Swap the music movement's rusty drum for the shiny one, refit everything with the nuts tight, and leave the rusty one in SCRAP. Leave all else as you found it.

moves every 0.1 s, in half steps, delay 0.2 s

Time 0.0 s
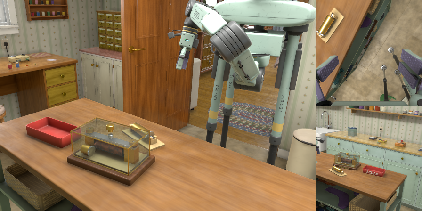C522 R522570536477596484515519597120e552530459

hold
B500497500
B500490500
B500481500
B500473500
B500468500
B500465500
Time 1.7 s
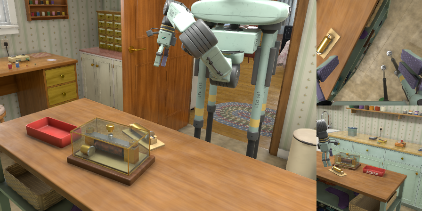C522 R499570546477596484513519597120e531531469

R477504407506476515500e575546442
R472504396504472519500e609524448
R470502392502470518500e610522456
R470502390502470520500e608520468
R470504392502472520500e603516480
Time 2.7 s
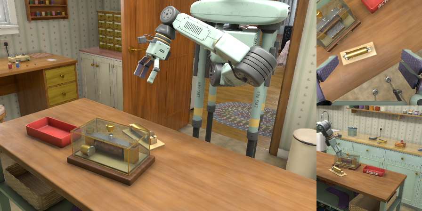C522 R485572495458587475464509593120e571547452

R470502392494472519500e535526496
R470502392494472519500e529520497
R470502392492472519500
R470502392490474517500
R472502396490476517500
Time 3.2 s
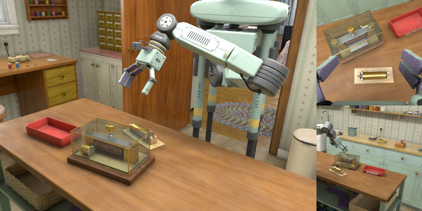C522 R478573466453578460440505580120e581554450

R474502408492478515500
R479502423492480513500
R484502446495488509500
R488500462495492507500e502502500
R494500483
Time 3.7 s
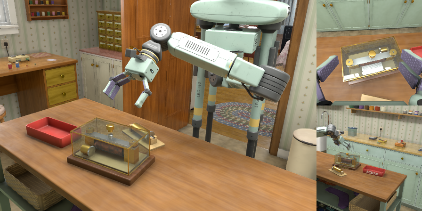C522 R471573440453569445424501565120e582559449

R496498496
hold
hold
R492516501504500498460
R482532502509500495460
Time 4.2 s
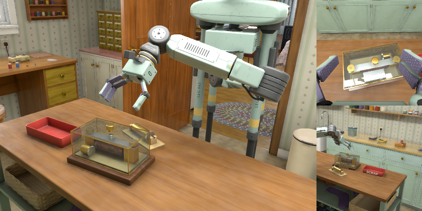C522 R471573438453567443423500564120e582559449

R478540501509500493460
R479542504509500493460
R484540502507500495460
R490536501504500496460
R496528500502500498460
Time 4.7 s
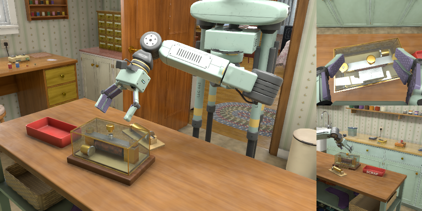C522 R466582439456573448423500564098e578561448

R498522500502500498460
R500514502
hold
R500500500
R500500500500500500464
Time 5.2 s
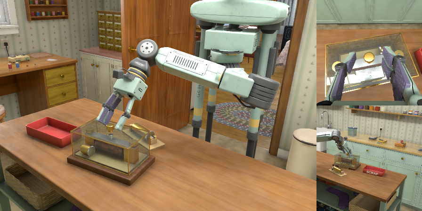C522 R465588439458575449423500564052e576565448

R500500500
hold
hold
hold
hold
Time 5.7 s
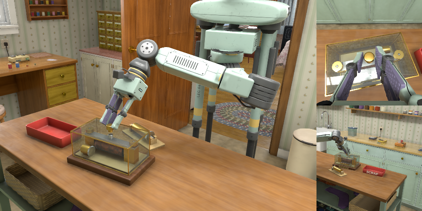C522 R465588439458575449423500564023e576565448

hold
hold
hold
hold
R500486500
